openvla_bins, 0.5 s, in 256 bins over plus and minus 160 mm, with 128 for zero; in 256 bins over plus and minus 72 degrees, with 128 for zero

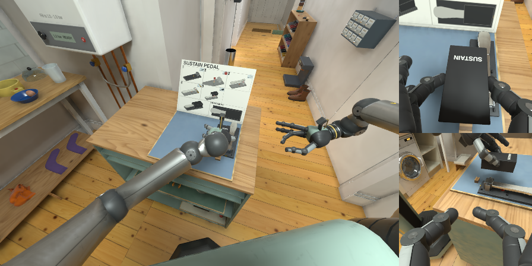R 356 49 600, -92 33 21, -11 -74 66, 19, tips 0 -19 145, 23 102 129, 0 18 147, -23 102 129. L 100 6 678, 22 -13 97, 96 23 -18, 52, tips 0 37 145, 23 -79 145, 0 -33 146, -23 -79 145. Head -11 48. Camera 629, 0 -67 -75

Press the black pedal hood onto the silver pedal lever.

128 128 128 128 128 128 39 128 128 128 128 128 128 128 128 128 128 128 128 161 144 140 128 129 129 75 128 128 128 128 128 128 128 128 128 128 128 128 128 128
